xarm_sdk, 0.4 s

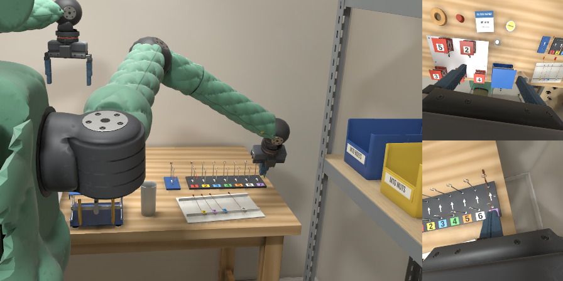R 899 -663 64, 50 7 -87, 13 -99 0, 0. L 811 -18 380, 0 0 -100, 0 -100 0, 110. Camera -747 -374 711, 95 -6 -31, -4 -100 5
right.set_servo_cartesian([899.1, -663.2, 63.7, -179.9, -30.0, 7.5])
right.set_gripper_position(0)
left.set_servo_cartesian([810.9, -18.1, 379.9, -179.9, 0.1, 0.0])
left.set_gripper_position(850)

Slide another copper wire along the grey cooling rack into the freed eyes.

right.set_servo_cartesian([892.5, -664.7, 66.4, -180.0, -30.0, 7.5])
left.set_servo_cartesian([811.1, -18.1, 379.8, -179.9, 0.1, 0.0])
